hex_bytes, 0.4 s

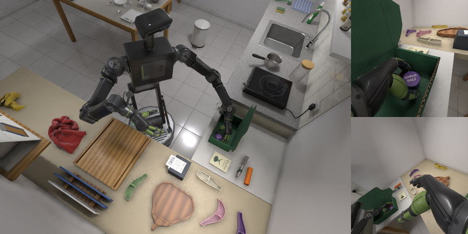R -13 786 431, 81 48 33, 33 9 -94, 96, tips 15 -12 123, 21 106 124, 4 106 125, -13 107 122, -28 104 102. L 439 1217 555, -45 84 -31, -35 15 92, 62, tips 17 -9 125, 24 -86 126, 6 -85 125, -10 -42 58, -22 -40 53. Base. Camera 1240, 8 86 50, 100 -9 0

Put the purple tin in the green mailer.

8008008008008008000008008008008008008008008008008008008008008008008407EB7948008008004D78018017F480182080180080E80180280C83A80781283C800800800
